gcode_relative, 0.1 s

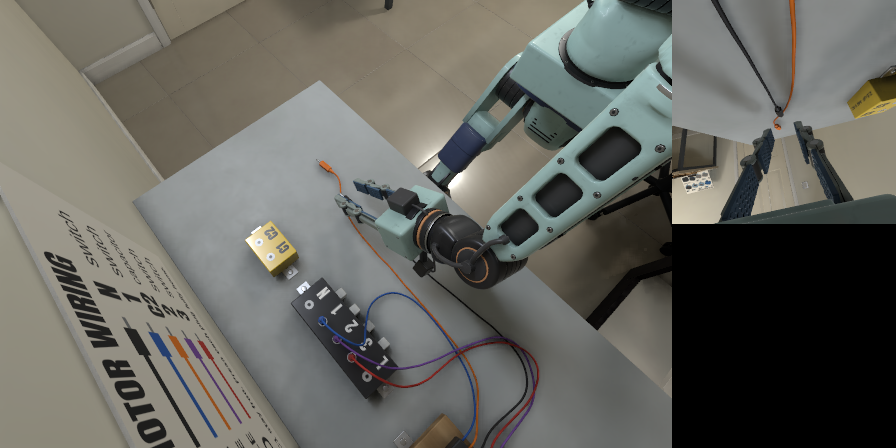R 482 -126 55, 4 -82 -57, 100 5 0, 38. Camera 691 84 620, -24 -31 -92, -76 65 -2

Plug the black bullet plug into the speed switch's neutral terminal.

G91 G1 X0.0 Y-0.2 Z-5.7 A-0.1 B0.0 C0.5 S37.5
